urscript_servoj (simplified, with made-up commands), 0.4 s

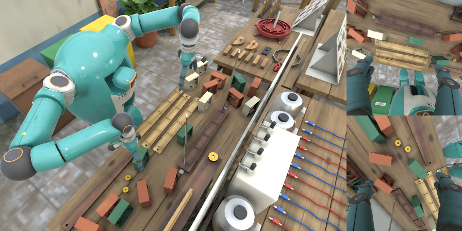R joints 77 84 -68 130 -86 82 99, 340 -269 262, -1 0 -100, -81 59 1, 126, tips 0 -75 146, 12 74 147, -12 74 147. L joints 99 52 -59 100 -76 105 -18, 425 113 418, 0 0 -100, 0 -100 0, 126, tips 0 75 145, 12 -74 147, -12 -74 147. Torso joints 485. Base. Camera 673 -547 1049, -27 54 -80, 91 42 -3
right: servoj([1.3477, 1.4691, -1.1949, 2.2643, -1.4984, 1.4374, 1.7323])
right: rq_move(0)
right: set_thumb([0.000, -0.075, 0.146])
right: set_index([0.012, 0.074, 0.147])
right: set_middle([-0.012, 0.074, 0.147])
left: servoj([1.7205, 0.9111, -1.0236, 1.7470, -1.3305, 1.8361, -0.3118])
left: rq_move(0)
left: set_thumb([0.000, 0.075, 0.145])
left: set_index([0.012, -0.074, 0.147])
left: set_middle([-0.012, -0.074, 0.147])
set_torso([0.485])
set_base([0.000, 0.000, 0.0000])

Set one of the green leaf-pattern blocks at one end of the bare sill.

right: servoj([1.3490, 1.4690, -1.1943, 2.2688, -1.4990, 1.4382, 1.7373])
left: servoj([1.7197, 0.9148, -1.0221, 1.7521, -1.3291, 1.8358, -0.3101])
set_base([0.017, -0.026, 0.0280])
